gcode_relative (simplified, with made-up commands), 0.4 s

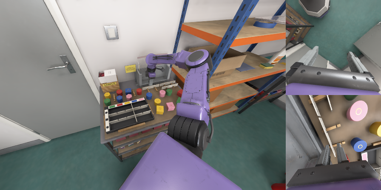R 460 -599 854, 0 1 -100, -76 65 0, 24. L 429 402 1100, 0 0 -100, 0 100 0, 94. Base. Head -50 47. Camera 101 -62 1380, 44 -53 -73, -77 -64 0

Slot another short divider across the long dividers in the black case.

T1 G91 G1 X2.2 Y-8.4 Z-16.7 A-0.1 B-0.1 C4.5 S24.0
